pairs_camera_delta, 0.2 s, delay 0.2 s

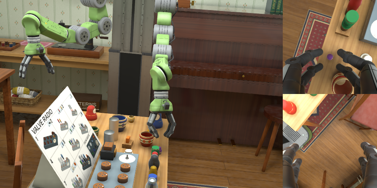R -509 -102 1726, 2 96 26, -77 18 -61, 126, tips 18 -74 147, 18 74 147, -18 74 147, -18 -74 147. L 83 168 1479, 1 100 2, -98 1 -21, 29, tips 18 22 147, 18 -22 147, -18 -22 147, -18 22 147. Base. Camera 759, 6 -94 -35

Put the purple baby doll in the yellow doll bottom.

R: position x=+0 y=+0 z=+0 ring ring_x=+0 ring_y=+0 ring_z=+0 | L: position x=-1 y=+31 z=+3 rotation rx=+0.1 ry=-0.4 rz=-0.2 grip=+1 thumb thumb_x=+0 thumb_y=+0 thumb_z=+0 index index_x=+0 index_y=+0 index_z=+0 middle middle_x=+0 middle_y=+0 middle_z=+0 ring ring_x=+0 ring_y=+0 ring_z=+0 | base forward=+0 left=+0 turn_left=+0.0
